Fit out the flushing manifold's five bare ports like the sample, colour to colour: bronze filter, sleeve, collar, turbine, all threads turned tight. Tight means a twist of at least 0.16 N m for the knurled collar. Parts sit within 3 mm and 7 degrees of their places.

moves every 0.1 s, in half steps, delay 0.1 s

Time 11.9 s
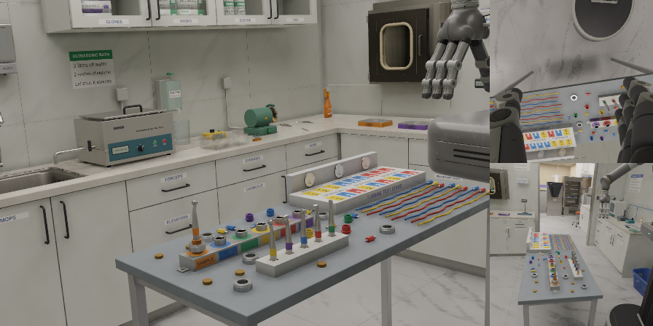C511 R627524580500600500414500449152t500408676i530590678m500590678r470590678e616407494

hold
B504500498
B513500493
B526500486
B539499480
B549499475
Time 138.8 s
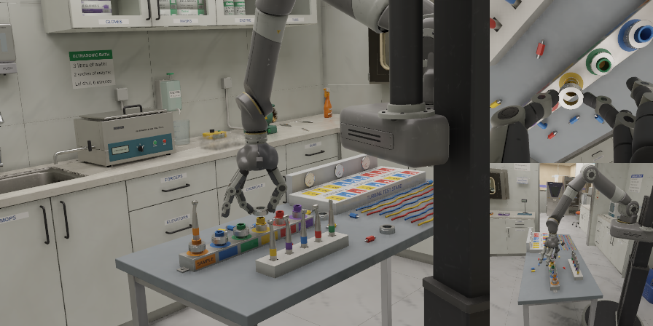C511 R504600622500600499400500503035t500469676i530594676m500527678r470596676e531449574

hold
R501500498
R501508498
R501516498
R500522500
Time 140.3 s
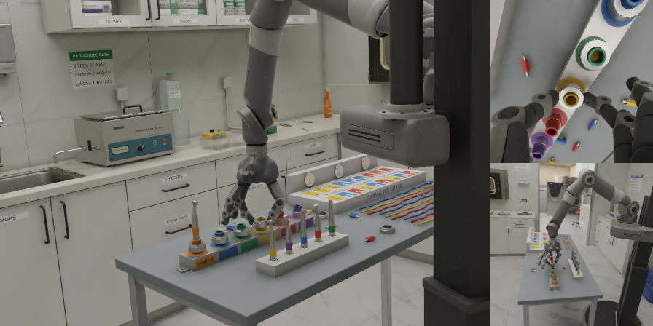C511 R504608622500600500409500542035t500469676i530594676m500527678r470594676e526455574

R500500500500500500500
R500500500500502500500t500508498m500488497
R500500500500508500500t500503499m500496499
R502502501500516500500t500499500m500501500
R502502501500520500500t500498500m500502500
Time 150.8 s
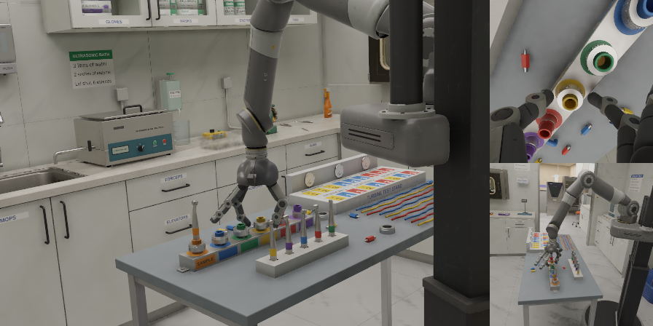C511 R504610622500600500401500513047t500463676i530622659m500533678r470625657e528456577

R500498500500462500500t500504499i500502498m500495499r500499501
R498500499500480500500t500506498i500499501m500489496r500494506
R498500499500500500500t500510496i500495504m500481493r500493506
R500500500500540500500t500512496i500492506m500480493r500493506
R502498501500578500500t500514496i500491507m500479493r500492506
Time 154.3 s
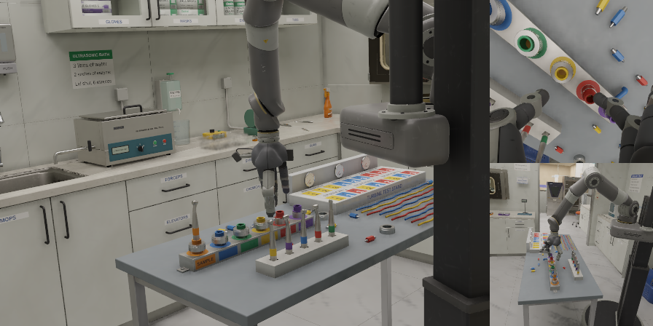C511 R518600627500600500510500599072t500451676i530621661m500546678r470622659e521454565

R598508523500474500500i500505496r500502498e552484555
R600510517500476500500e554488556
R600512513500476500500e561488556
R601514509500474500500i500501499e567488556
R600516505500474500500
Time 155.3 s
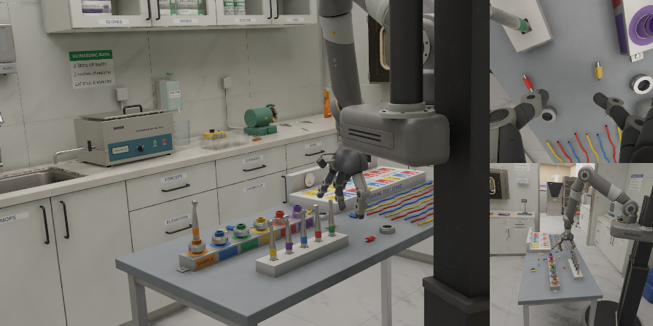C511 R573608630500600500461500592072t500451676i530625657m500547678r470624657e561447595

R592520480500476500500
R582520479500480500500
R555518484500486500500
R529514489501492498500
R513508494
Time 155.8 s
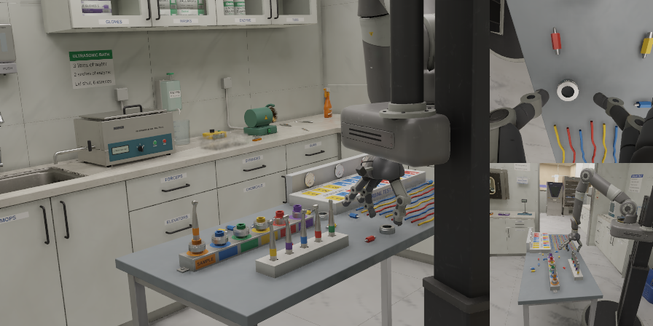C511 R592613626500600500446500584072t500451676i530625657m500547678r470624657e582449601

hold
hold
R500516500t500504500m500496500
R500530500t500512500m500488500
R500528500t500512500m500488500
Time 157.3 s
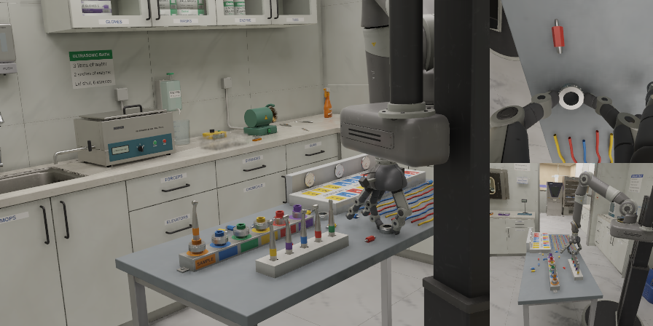C511 R592620626500600500446500584035t500470675i530615665m500528677r470611668e584454604

R496472499500496500500i500493505r500498501
R478462501500476500500i500493504
R457458506500454500500e458466474
R431460509500432500500i500496503m500473490r500503498e443472471
R411468510498418499500t500517495i500494503
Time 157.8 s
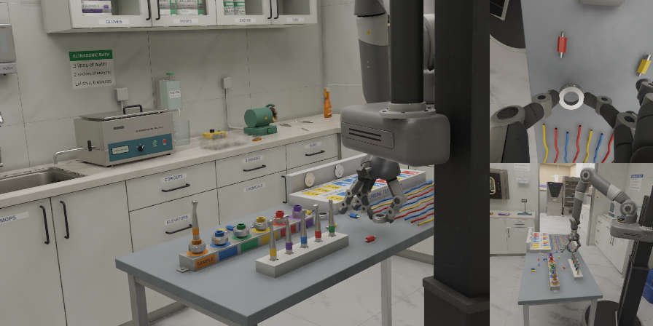C511 R583610627500600500421499562035t500470675i530606671m500528677r470604673e576446598

R400474511498414499500
R400476513500418500500i500502499
R400478513500442500500
R400482513500468500500
R398484512500486500500m500474491r500503498
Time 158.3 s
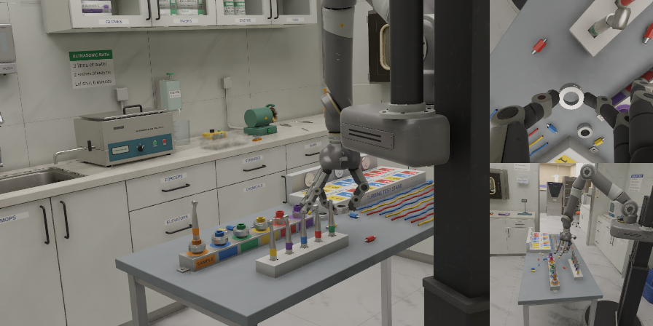C511 R555603630500600500400500504035t500470675i530605672m500527677r470605672e559444591

R400484513
R400484513
R400486513t500516495e438512471
R404490512m500474491e444516473
R413492511m500475491e454518479
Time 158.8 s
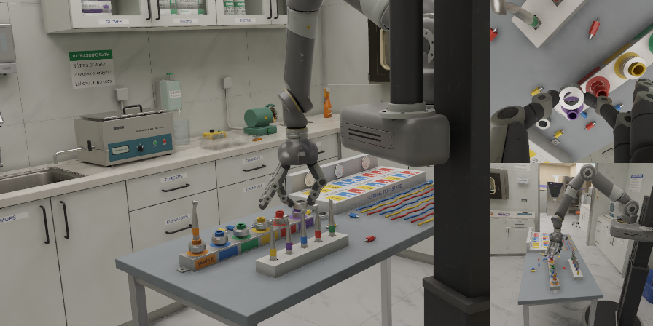C511 R528600633501600500400501502035t500470675i530606672m500528677r470605672e542447583

R440500508e469518487
R464504504501500503500
R487504502
R497500501
hold
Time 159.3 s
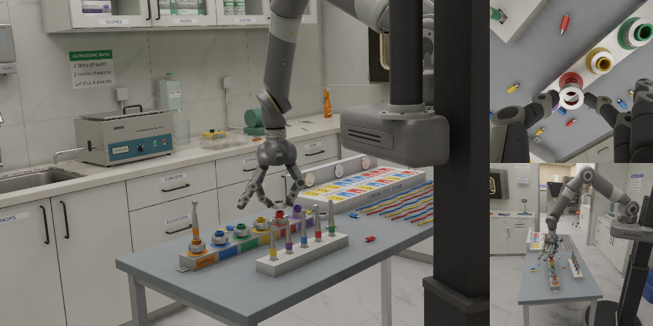C511 R518600634500600500400500502035t500470675i530606672m500528677r470605672e538450581

hold
R502508501
R503518499
R501524498
R500524500
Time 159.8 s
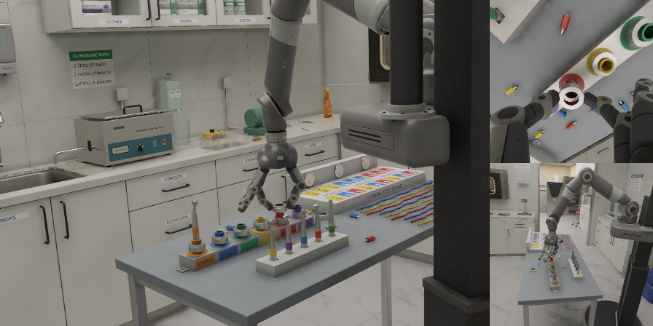C511 R518604634500600500400500502035t500470675i530606672m500528677r470605672e537452583

R500524500
R499520502
R499514502
R500510500500508500500
R501506498500546500500
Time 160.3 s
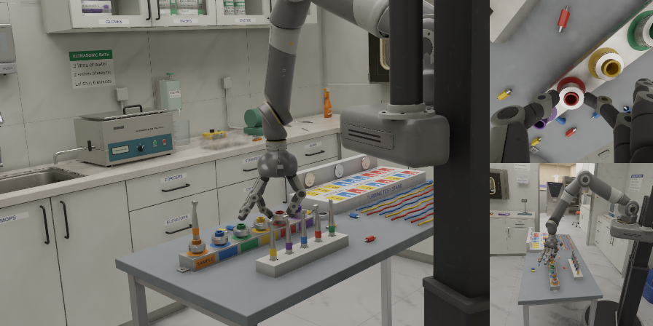C511 R518609634500600500400500505035t500470675i530606672m500528677r470605672e537456585

R501502498500578500500
R500502500500558500500
hold
hold
R500502500501510498500t500512497i500501499m500481494r500502499
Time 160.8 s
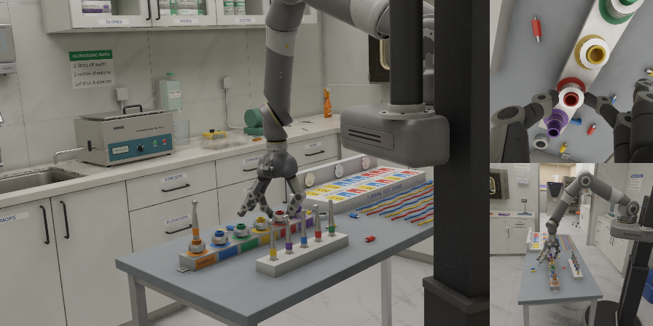C511 R518609634499600500409499542035t500470675i530606672m500528677r470605672e533457582

R500502500501518498500t500504499i500501500m500493498r500501500
R500502500500520500500t500499500m500501500
R498502499498518499500t500498500i500501499m500502500e486508493
R482506491498510499500t500497500m500503500
R461506484t500496500i500499501m500504500
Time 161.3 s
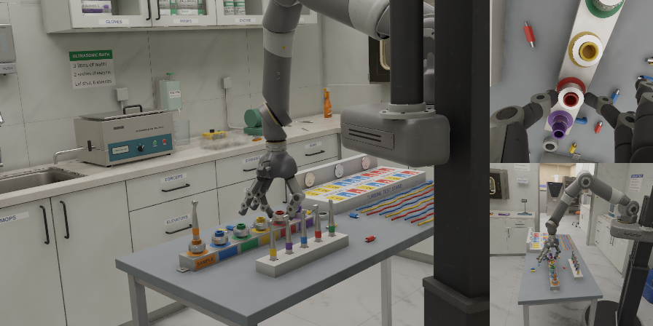C511 R517609634500600499416500555041t500466676i530606672m500530677r470605672e529458580

R445502493t500488500i500509494m500513501r500509494
R435500508t500479500i500513491m500520501r500515489
R439500527t500479499i500513490r500512492
R447500540t500483499i500507494m500511500
R469500550i500505496r500506495
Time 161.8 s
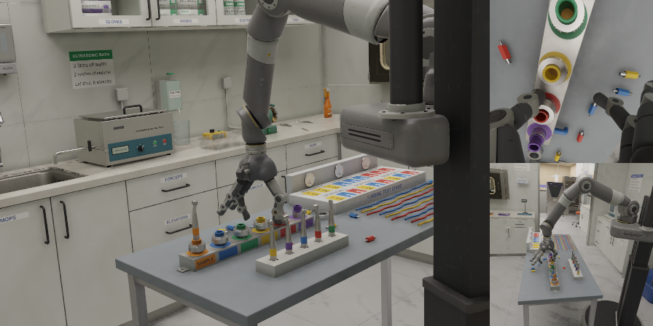C511 R501610636500600499417501555087t500440675i530617664m500549678r470617664e523465577

R488498557t500497499i500505496r500505496
R514498560t500501500
R540500555t500501500i500505496m500501500r500505496
R555500535i500505496e522500523
R557502512t500494500e520490516
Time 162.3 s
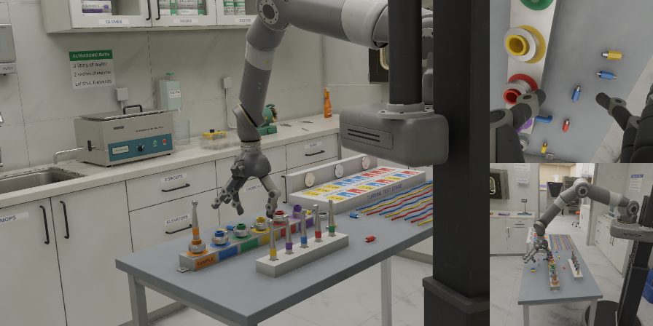C511 R504610649500600500417500555080t500448675i530622660m500551678r470623659e526470583

R553502489
R546502472t500492500
R530500458
R514500450
R494500451t500499501
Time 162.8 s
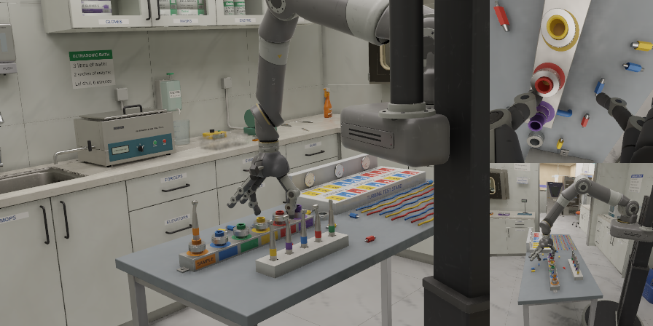C511 R514610642500600500416500555088t500440675i530625657m500551678r470623659e529463583

R480500455t500501501
R467500467t500504501
R460500481t500506500
R457500501t500506500
R457500518t500507500
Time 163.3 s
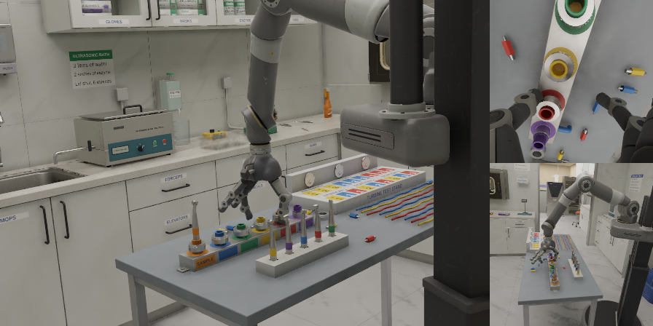C511 R505610635500600500416500555087t500441676i530625657m500551678r470623659e524463577

R466500535t500507500
R481500546t500507500
R501500551t500505500
R520500552e513520524
R536500543e515512523
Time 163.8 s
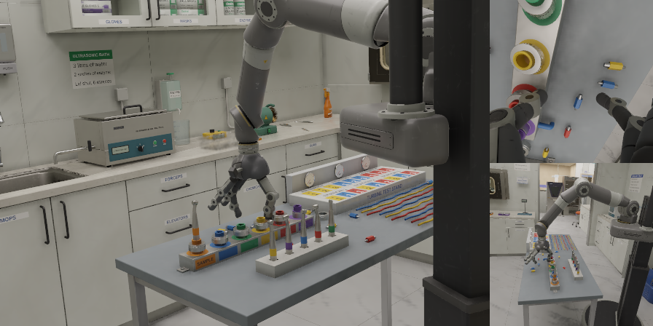C511 R500610645500600499417501555078t500450676i530625657m500551678r470623659e524470581

R545502527t500498500
R552502508t500496500
R552502491t500494500
R544502471t500492500
R531500456t500491500
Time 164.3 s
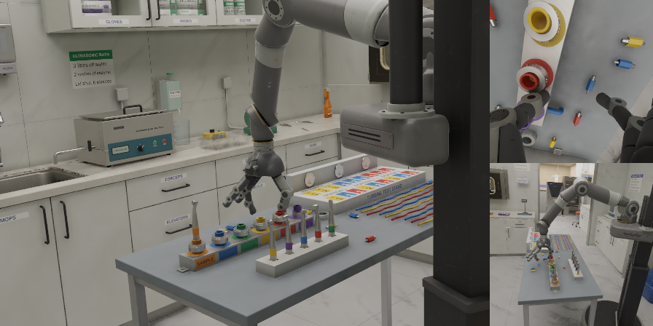C511 R512610647500600500416500554078t500450676i530625657m500551678r470623659e529467584

R513500445t500492500
R499500444t500495500
R495500466
R500500489t500501500
R504500501t500503500
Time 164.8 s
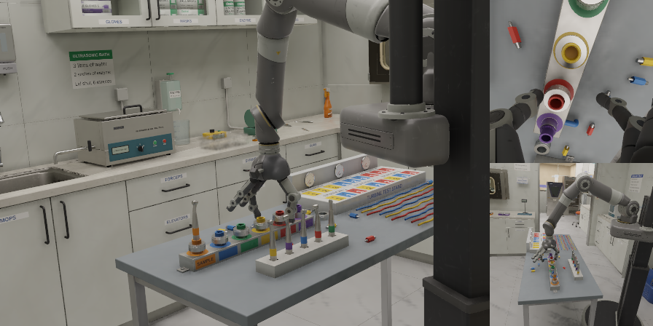C511 R513610637500600500416500555086t500443676i530625657m500551678r470623659e528461581

R504500501
Rt500503500
hold
R489500496
R469498487
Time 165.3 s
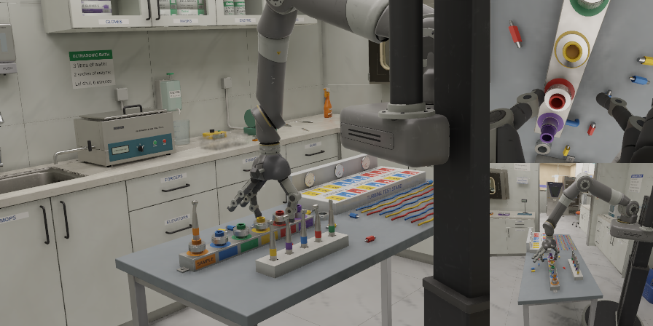C511 R513611637500600500416500555083t500445676i530625657m500551678r470623659e528462581

R452498485
R446500497
R450500516t500505500
R459500536t500506500
R480500550t500507500
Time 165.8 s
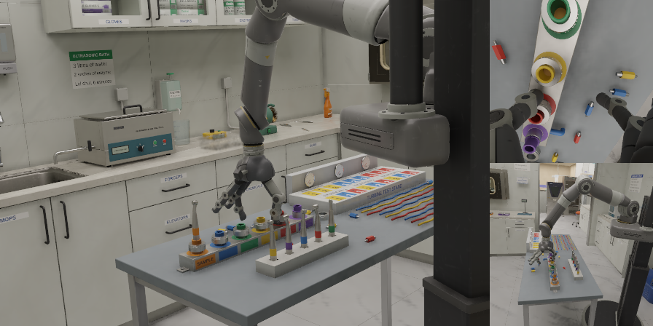C511 R500611637500600499417501555084t500444676i530625657m500551678r470623659e523467578

R501500556
R522500551e511518521
R536500541
R547500523t500498500
R554502505t500496500
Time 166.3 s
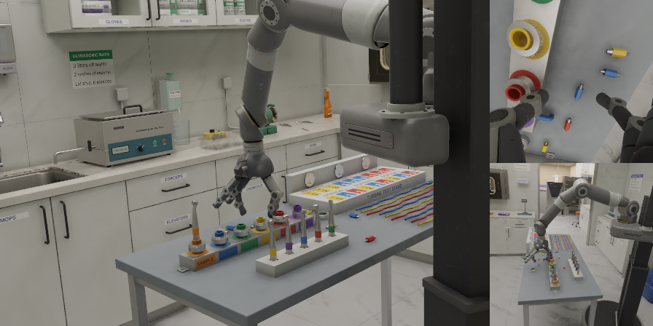C511 R505610649500600500416500555077t500452676i530625657m500551678r470623659e526471583

R550502484t500495500
R541502464t500493501
R524500451t500492501
R501500443t500493500
R479500448t500496500
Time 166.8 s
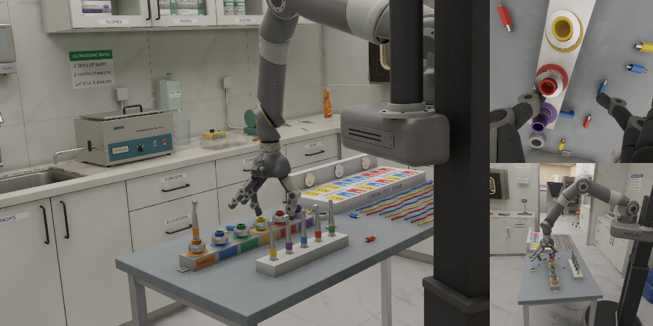C511 R514611641500600500416500554085t500444676i530625657m500551678r470623659e529463582

R462500459t500499500
R454502475t500502500
R451502495t500504500
R456500516t500506500
R464498536t500507500
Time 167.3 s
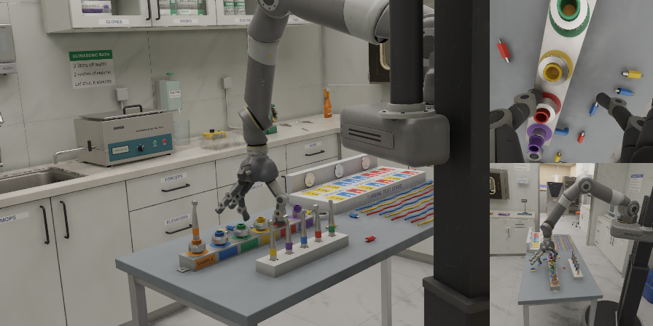C511 R502611636500600499416501555088t500440676i530625657m500551678r470623659e523465577

R480500548t500508500
R499500555e504528518
R522500557502498501500t500504500
R536502547
R550502531t500499500
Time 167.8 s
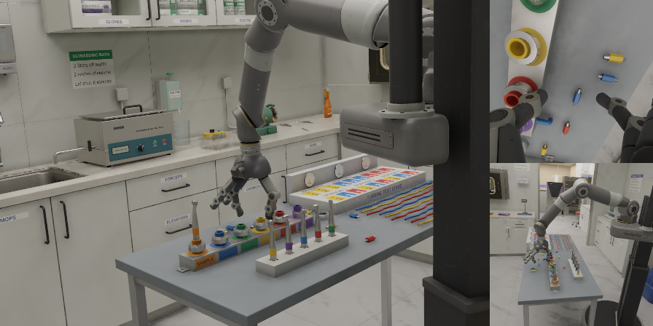C511 R503611649500600499417500555078t500450676i530625657m500551678r470623659e525472583

R560498515t500498500
R557498491t500497500
R544500461t500497500
R525498456
R509498476
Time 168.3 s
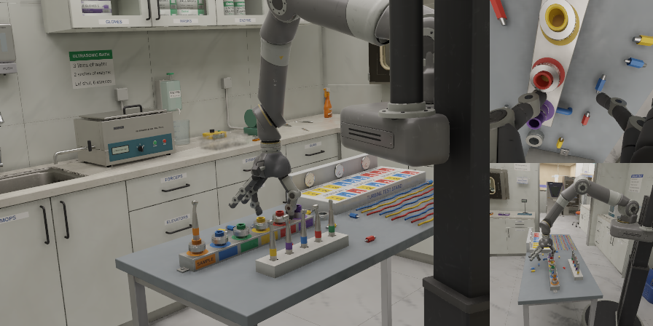C511 R515611644499600500416499555081t500447676i530625657m500551678r470623659e530464585

hold
hold
R501500503
hold
hold
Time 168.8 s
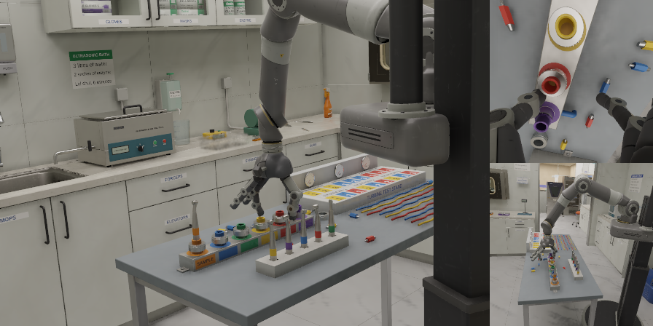C511 R516611644500600500416500555082t500447676i530625657m500551678r470623659e530464584

R501500503
hold
hold
hold
R507500479500494500500t500508500m500492500
R516498463500484500500t500512500m500488500
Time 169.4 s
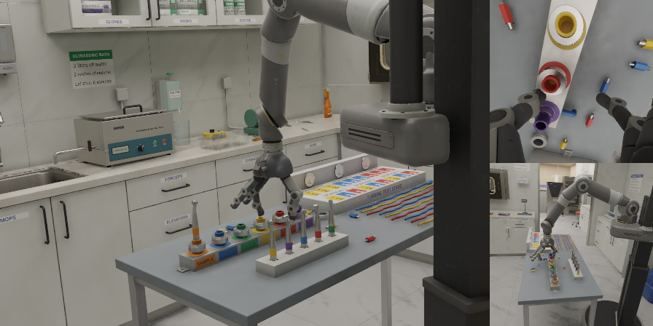C511 R516611644500600500416500554081t500447676i530625657m500551678r470623659e531463584

R512498462500464500500t500512500m500488500
R505500470500448500500t500512500m500488500e511482498
R501500479500438500500t500512500m500488500
R504498484500436500500t500512500m500488500
R503496491500446500500m500493500
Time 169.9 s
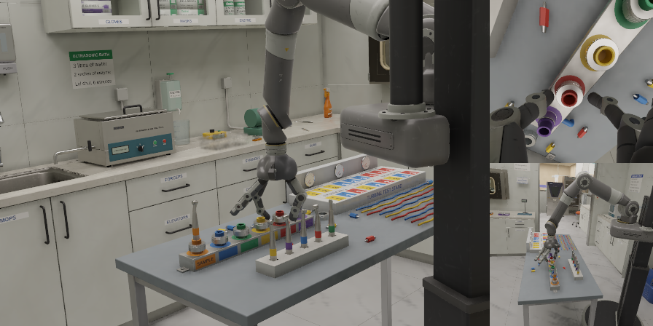C511 R518611635500600500401500513047t500463676i530625657m500533678r470623659e535457585

R499498497500468500500t500505499i500498501m500494499r500501499
R498500499498520499500t500508498i500495505m500486496r500498502
R498500499498572499500t500513496i500493506m500478493r500494505
R500500500500594500500t500514496i500492506m500479493r500491507
R500500500500596500500t500516495i500492506m500478492r500491507e462512471
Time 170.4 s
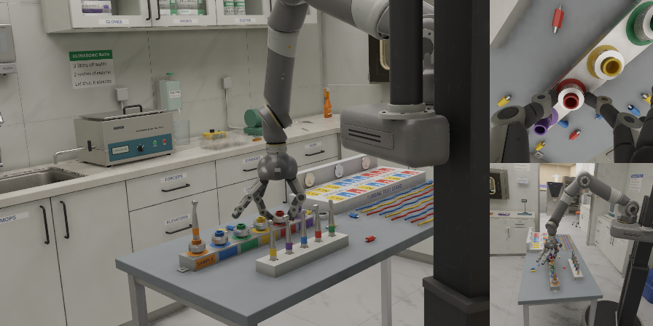C511 R518610634500600500404500528036t500468676i530619661m500528678r470618663e533458583

R500500500500594500500i500492506r500494504
R500500500500594500500i500492505r500497502
R500498500500596500500i500492505m500478493
R502498501501588498500i500492505r500501499
R502500501501554498500i500492505
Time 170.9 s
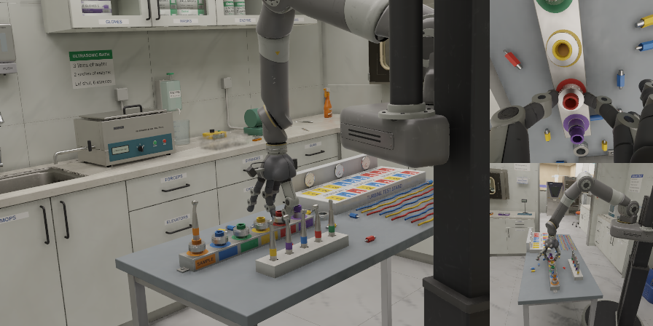C511 R518610634500600500463500593035t500469676i530607670m500527677r470606672e523462575

R500500500500518500500i500492505
hold
hold
hold
hold
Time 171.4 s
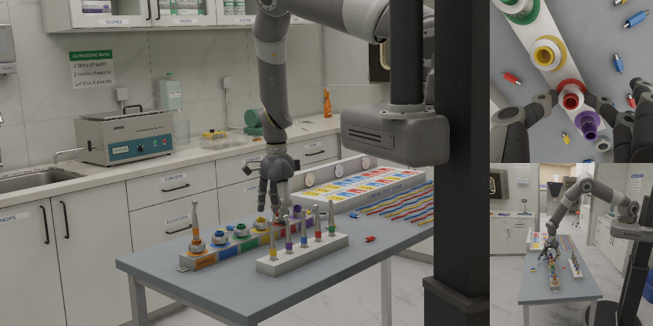C511 R518610634500600500477500597035t500469676i530598675m500528678r470603673e522463575

hold
hold
R500500500500550500500t500519494m500472490
R500500500500588500500t500520493m500470488e465522468
R496500501500564500500
R494500500
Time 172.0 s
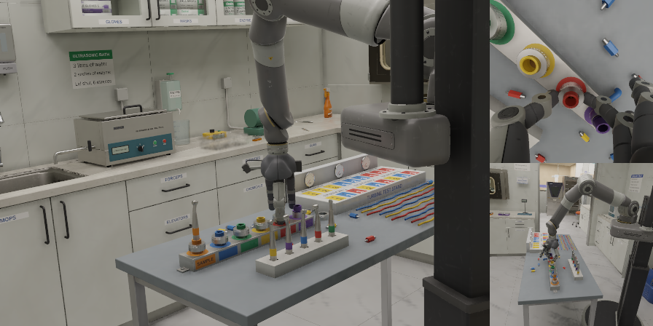C511 R518610634500600500517500598034t500470675i530598675m500527678r470603674e518466571

hold
hold
Rt500510497m500485495r500503498
R498498499500502500500t500501500m500499500r500501500
R498496499t500498500m500501500
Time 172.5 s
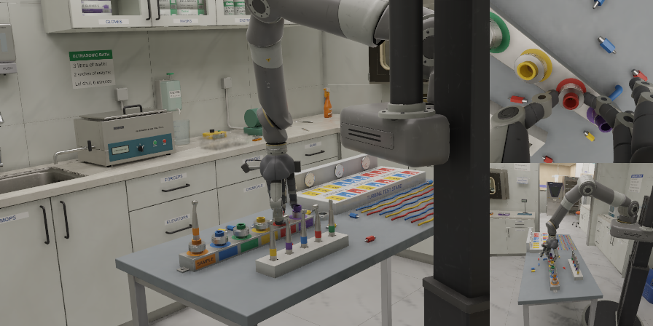C511 R518610634500600500519500598036t500469675i530598675m500528678r470602674e517466570

R500494500t500497500m500502500
R500482500t500496500m500503500
R502472501t500492500i500507496m500508500r500506496
R505466504500496500500t500484500i500515491m500517500r500513491
R511470510500488500500t500486500i500516490m500515500r500513491
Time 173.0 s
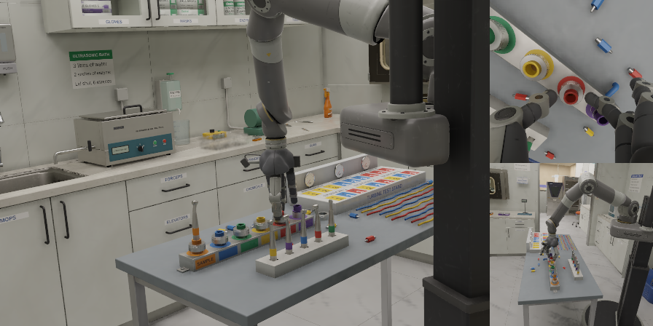C511 R518605635500600500518500598053t500461676i530604672m500537678r470608670e518462569

R530484528500462500500i500514490m500510500r500512491
R553500547500436500500i500512491r500510492
R568512565500420500500i500510492r500508493
R575518570498414499500i500507494e571512581
R577522570500412500500e574518578
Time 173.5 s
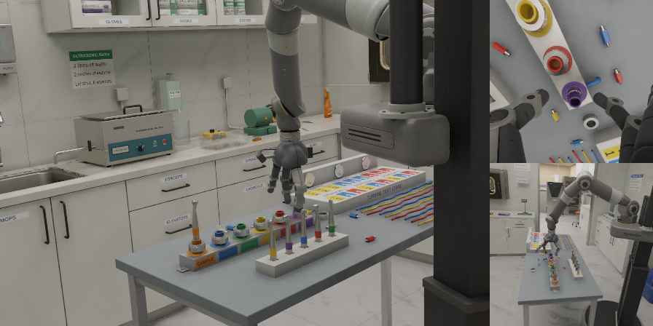C511 R533605648500600500459500591072t500451676i530623658m500547678r470622659e533460584

R577524570499410502500r500503497e580522574
R574526567500410500500i500503497r500504496
R567526561502414501500i500504496
R544524542502432501500
R526520522500454500500i500505496r500505496
